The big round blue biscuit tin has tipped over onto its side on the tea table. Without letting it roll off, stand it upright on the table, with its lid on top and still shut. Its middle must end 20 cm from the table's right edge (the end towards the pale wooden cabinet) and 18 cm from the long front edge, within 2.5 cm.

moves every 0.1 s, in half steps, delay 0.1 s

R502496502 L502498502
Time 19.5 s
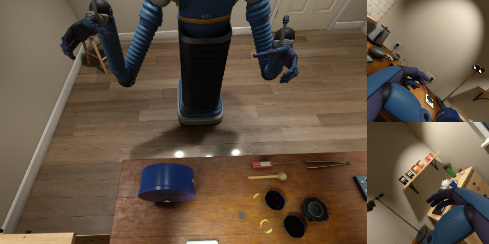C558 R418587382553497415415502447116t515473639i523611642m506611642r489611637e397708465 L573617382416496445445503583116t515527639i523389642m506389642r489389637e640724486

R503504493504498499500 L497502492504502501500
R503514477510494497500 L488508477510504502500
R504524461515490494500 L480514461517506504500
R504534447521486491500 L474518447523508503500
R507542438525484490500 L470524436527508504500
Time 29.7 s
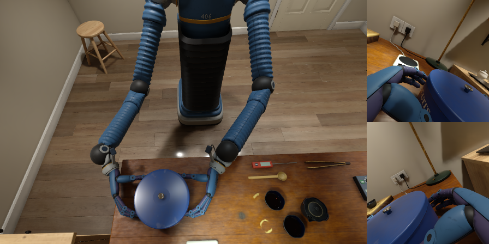C558 R452680281593530476476497403116t516472638i523612642m506611642r489612637e426699434 L490680281408531476476504597116t516528638i524388642m506389642r489388637e600685419

R476492502t501512504i502477503 L527494504t501481506i498526503
R455480507t501511504i501479503 L548482507t500484505
R442466515i500489502 L559466515i499511501e555492504
R439446527t499496499i499506500 L561448527t499503499i500492500
R447434536t498491497i499518498 L554434536t499513496i501480498
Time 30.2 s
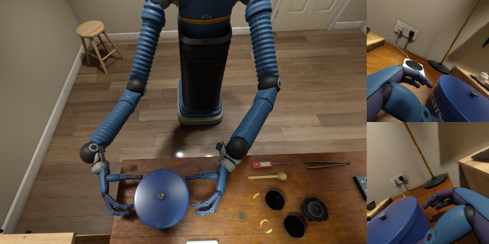C558 R442676283593530477477497403102t517483642i524590646m506611642r489612637e421696434 L501676283408531476476504597095t516511644i521412645m506389642r489388637e608685420

R465430538t498491497i499518497 L536430539t499515495i501480497
R479436536t499495498i499511498 L524436537i501488498
R490448530i500505499 L513452530
R495460523 L509462521
R500476512 L504478512t500501500i500499500
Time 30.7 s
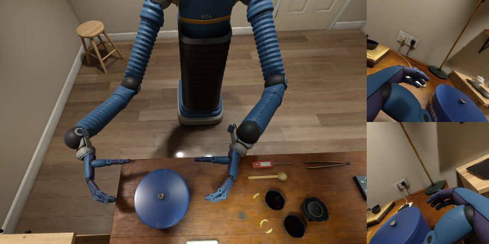C558 R434660292593530477477497403116t515473639i523611643m506611642r489612637e412695438 L508660292408531476476504597116t515526639i523390643m506389642r489388637e619686423

L501490506
hold
hold
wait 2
L503494504
L503492506e504494497
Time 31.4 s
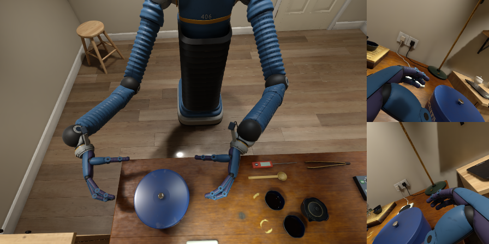C558 R434659292593530477477497403116t515473639i523611643m506611642r489612637e412695438 L508659293408531477477504597116t515527639i523389643m506389642r489388637e619686423

hold
hold
hold
hold
hold
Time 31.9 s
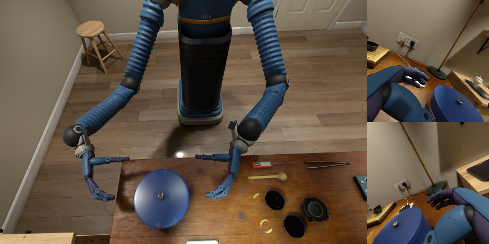C558 R434659292593530477477497403116t515473639i523611643m506611642r489612637e412695438 L509659293408531477477503597116t515527639i523389643m506389642r489388637e620685423

hold
hold
hold
hold
hold
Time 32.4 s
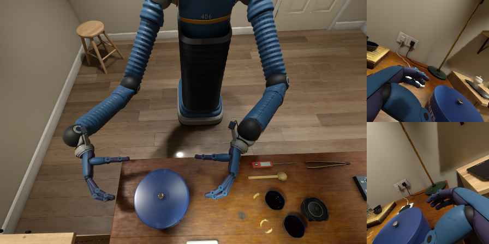C558 R434659292593530477477497403116t515473639i523611643m506611642r489612637e412695438 L509659293408531477477504597116t515527639i523389643m506389642r489388637e620685423

done
